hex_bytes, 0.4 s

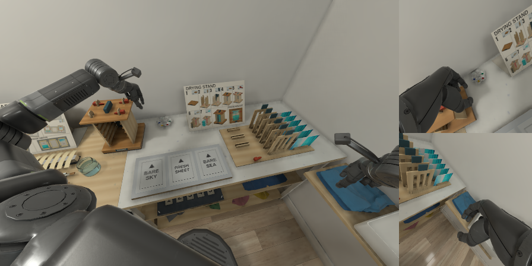R 458 405 185, 0 100 0, 84 0 54, 34, tips 15 22 125, 23 71 125, 6 71 126, -10 40 66, -21 39 60. L -283 373 555, 18 98 0, 11 -2 -99, 14, tips 15 -26 124, 15 -68 125, 7 -43 74, -10 -40 66, -21 -39 59. Base. Head 23 46. Camera 669, 0 72 69, 100 0 0

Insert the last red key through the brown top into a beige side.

7D980C806804809800A4B8008008008008008008008008008008008008008008008228207F08057F8801DB18008008008008008008008008008008008008008008006853D763E800800
